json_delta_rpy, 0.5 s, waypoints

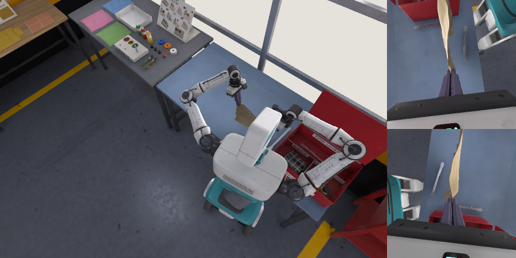R 380 -12 234, 7 25 -97, 97 -23 1, 2. L 441 244 235, -5 -25 -97, -97 23 -1, 2. Base. Camera -399 -61 1489, 37 32 -87, 54 -84 -8

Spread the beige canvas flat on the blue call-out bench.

{"right": {"position": {"x": -53.7, "y": 12.4, "z": 20.5}, "rotation": {"roll": 0.0, "pitch": 0.2, "yaw": 0.2}, "grip": 0.00}, "left": {"position": {"x": -53.1, "y": 12.8, "z": 21.1}, "rotation": {"roll": 0.0, "pitch": 0.3, "yaw": -0.1}, "grip": 0.00}}
